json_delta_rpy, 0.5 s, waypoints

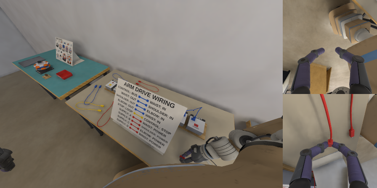R 123 -283 856, 15 35 -92, -37 88 28, 6, tips 0 -11 145, 0 12 146. L 213 262 1236, -22 3 -98, -30 -95 4, 28, tips 0 23 146, 0 -22 147. Base. Head -18 46. Camera 90 -26 1487, 66 -21 -72, -31 -95 0

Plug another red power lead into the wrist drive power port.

{"right": {"position": {"x": -6.0, "y": -20.6, "z": 17.2}, "rotation": {"roll": -6.5, "pitch": 19.8, "yaw": -23.7}, "grip": 0.00, "thumb": {"thumb_x": 0.0, "thumb_y": 30.8, "thumb_z": -19.9}, "index": {"index_x": 0.0, "index_y": -44.9, "index_z": -34.9}}, "left": {"position": {"x": 0.2, "y": 0.1, "z": -0.1}, "rotation": {"roll": -0.1, "pitch": 0.0, "yaw": 0.0}, "grip": 0.23, "thumb": {"thumb_x": 0.0, "thumb_y": 0.8, "thumb_z": 0.3}, "index": {"index_x": 0.0, "index_y": -0.4, "index_z": 0.3}}}
